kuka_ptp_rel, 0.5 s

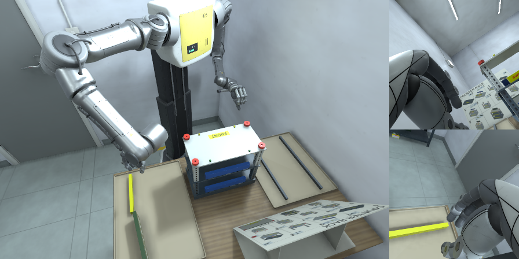R joints 66 95 -106 99 -88 83 -2, 327 -578 197, 3 -4 -100, -95 -32 -2, 34, tips 14 26 134, 26 76 135, 7 76 136, -11 44 71. L joints -26 30 -44 123 28 21 -25, 369 80 163, 74 -52 -42, -34 24 -91, 19, tips 12 -8 134, 22 -42 120, 5 -43 116, -11 -41 115. Torso joints 932. Base. Camera 825 -733 871, -50 50 -71, 72 70 -2

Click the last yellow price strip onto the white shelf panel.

R: PTP_REL {A1 -5.00, A2 -2.65, A3 -5.03, A4 -0.62, A5 -13.51, A6 -11.01, A7 -11.29}
R: GRIP(33.6)
